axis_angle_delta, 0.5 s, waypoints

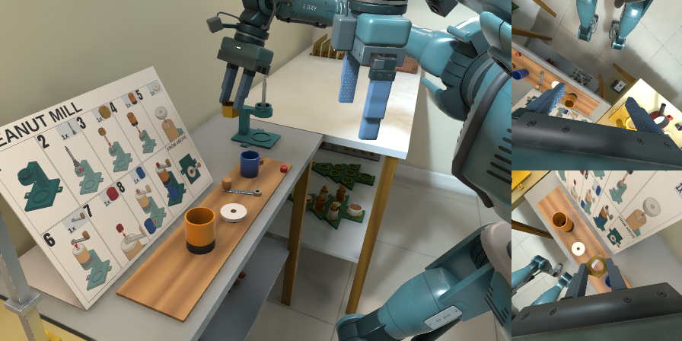R 495 -298 231, 26 25 -93, 69 -72 0, 33. L 318 -3 340, 0 0 -100, -1 100 0, 110. Base. Camera 460 464 523, -3 -86 -52, -100 0 5

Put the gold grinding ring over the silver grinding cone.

right position: -5.3 -19.2 2.6; rotation: -0.05 0.03 -1.00 4.2; gripper: 0.0
left position: 0.0 0.0 0.1
base: 0.0 0.0 0.0
